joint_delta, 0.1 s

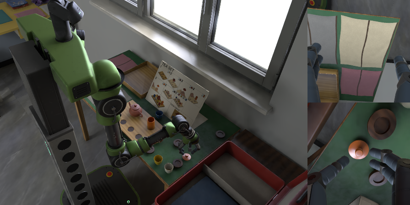R joints 12 -5 112 -17 -75 -152, 464 -327 61, -4 3 -100, -77 64 6, 36, tips 0 -26 145, 12 27 146, -12 27 146. L joints 60 11 123 -22 -99 -155, 267 621 224, 0 0 -100, -9 100 0, 126, tips 0 75 145, 12 -74 147, -12 -74 147. Torso joints 595. Base. Camera -243 -979 1338, 42 59 -69, 81 -58 0

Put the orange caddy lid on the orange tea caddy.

R499498495498508503499t500499500i500499500m500499500 L500500500500501500500 B500500500
